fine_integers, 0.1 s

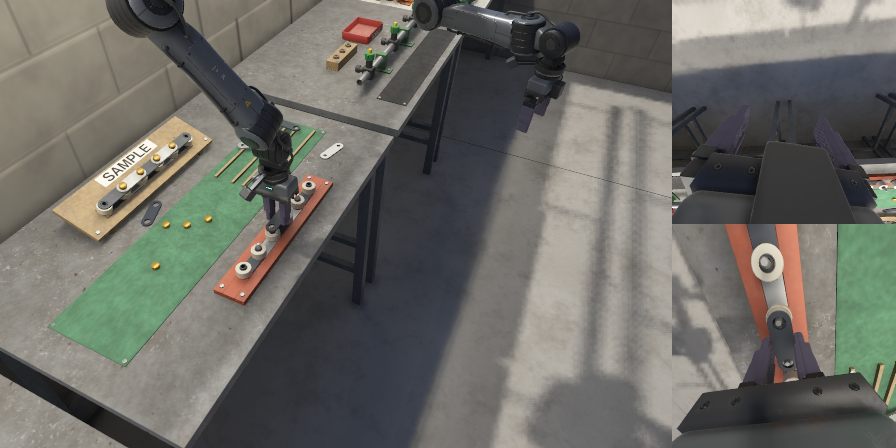R 192 -420 912, 0 0 -100, -96 -27 0, 29. L 526 185 1041, 0 0 -100, 0 -100 0, 94. Base. Camera 831 -975 1726, -45 54 -71, 76 65 2
19196,-42016,91154,24973,-19024,53,2943,52571,18542,104109,-31414,0,0,9400,0,0,0

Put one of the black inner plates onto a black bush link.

19261,-42089,90354,24974,-19023,80,0,52573,18528,104109,-31416,-1,-1,9400,11,7,1
